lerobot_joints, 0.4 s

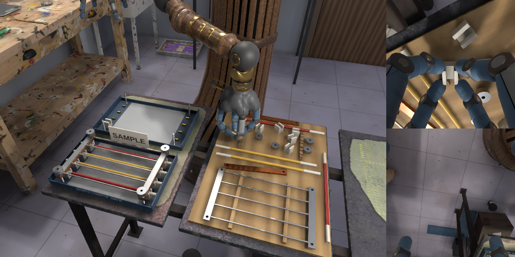R joints 84 65 -101 133 64 -100 -41, 462 -353 236, 0 0 -100, 0 100 0, 195, tips 0 -110 179, 109 0 179, 0 109 179, -109 0 179. L joints -28 54 111 110 -48 -86 -37, 446 518 50, 0 0 -100, -60 -80 -1, 27, tips 0 23 178, 24 0 178, 0 -24 177, -23 0 177. Torso joints 491. Camera 1049 1027 730, -48 -59 -65, -77 63 -1
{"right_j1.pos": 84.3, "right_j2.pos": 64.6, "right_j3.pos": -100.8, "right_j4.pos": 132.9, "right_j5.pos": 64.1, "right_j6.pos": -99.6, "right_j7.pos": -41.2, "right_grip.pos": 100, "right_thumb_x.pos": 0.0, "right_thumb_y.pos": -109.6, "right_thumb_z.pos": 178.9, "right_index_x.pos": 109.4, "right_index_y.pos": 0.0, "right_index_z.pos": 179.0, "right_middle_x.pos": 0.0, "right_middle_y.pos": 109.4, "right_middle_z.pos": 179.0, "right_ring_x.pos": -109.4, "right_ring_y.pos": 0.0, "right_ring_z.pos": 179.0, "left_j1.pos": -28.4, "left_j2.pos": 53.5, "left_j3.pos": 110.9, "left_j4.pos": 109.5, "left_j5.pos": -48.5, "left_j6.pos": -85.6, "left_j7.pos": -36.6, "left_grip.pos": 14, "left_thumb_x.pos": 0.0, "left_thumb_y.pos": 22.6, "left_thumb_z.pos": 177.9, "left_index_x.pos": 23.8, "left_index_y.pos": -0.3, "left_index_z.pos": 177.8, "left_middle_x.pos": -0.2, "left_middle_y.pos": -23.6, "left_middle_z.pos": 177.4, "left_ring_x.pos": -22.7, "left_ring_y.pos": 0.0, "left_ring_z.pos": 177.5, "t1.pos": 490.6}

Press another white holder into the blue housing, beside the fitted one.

{"right_j1.pos": 84.4, "right_j2.pos": 64.7, "right_j3.pos": -100.8, "right_j4.pos": 132.9, "right_j5.pos": 64.1, "right_j6.pos": -99.6, "right_j7.pos": -41.2, "right_grip.pos": 100, "right_thumb_x.pos": 0.0, "right_thumb_y.pos": -109.6, "right_thumb_z.pos": 178.9, "right_index_x.pos": 109.4, "right_index_y.pos": 0.0, "right_index_z.pos": 179.0, "right_middle_x.pos": 0.0, "right_middle_y.pos": 109.4, "right_middle_z.pos": 179.0, "right_ring_x.pos": -109.4, "right_ring_y.pos": 0.0, "right_ring_z.pos": 179.0, "left_j1.pos": -30.0, "left_j2.pos": 57.0, "left_j3.pos": 108.4, "left_j4.pos": 113.8, "left_j5.pos": -52.6, "left_j6.pos": -88.7, "left_j7.pos": -35.4, "left_grip.pos": 6, "left_thumb_x.pos": 0.0, "left_thumb_y.pos": 11.2, "left_thumb_z.pos": 171.9, "left_index_x.pos": 5.8, "left_index_y.pos": 0.7, "left_index_z.pos": 167.8, "left_middle_x.pos": 0.2, "left_middle_y.pos": -7.1, "left_middle_z.pos": 168.9, "left_ring_x.pos": -6.2, "left_ring_y.pos": -0.9, "left_ring_z.pos": 168.5, "t1.pos": 490.6}
